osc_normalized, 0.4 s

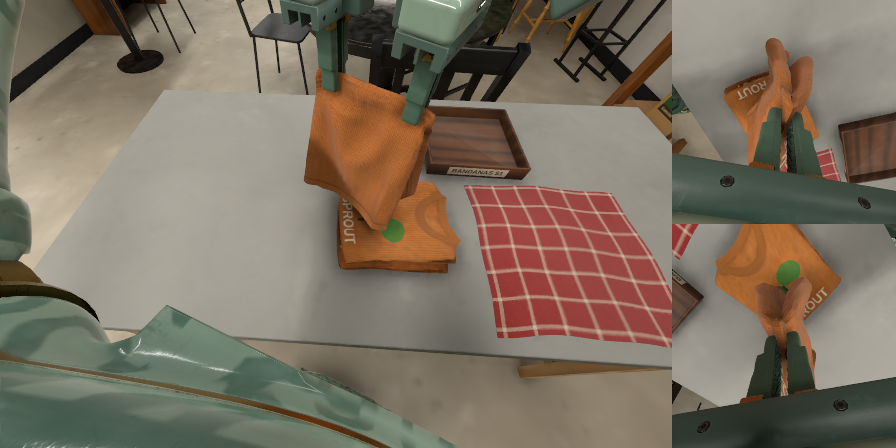R 472 49 266, 1 4 -100, -98 20 0, 8. L 498 166 266, -1 -4 -100, 98 -19 -1, 8. Base. Camera 175 27 456, 49 21 -84, 39 -92 0

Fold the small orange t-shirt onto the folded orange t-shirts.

[-0.047, -0.195, 0.012, -0.003, 0.005, -0.333, 0.87, 0.120, -0.216, 0.008, 0.004, -0.002, -0.326, 0.86, 0.000, 0.000, 0.000]
